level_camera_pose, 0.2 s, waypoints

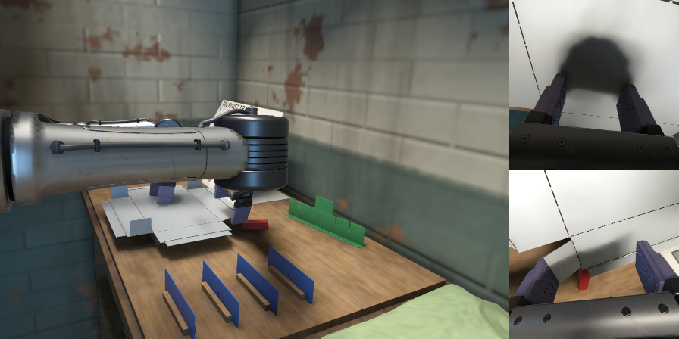R -47 322 879, -14 96 26, -45 -29 84, 94. L -238 338 978, -14 99 -8, 47 0 -88, 64. Camera 1203, 1 26 97, 100 -3 0
R488581470486596526455471584094 L441584495486599492547500412064

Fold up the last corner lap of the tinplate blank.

R486577472486596525455471584094 L440588494485599492548500412064
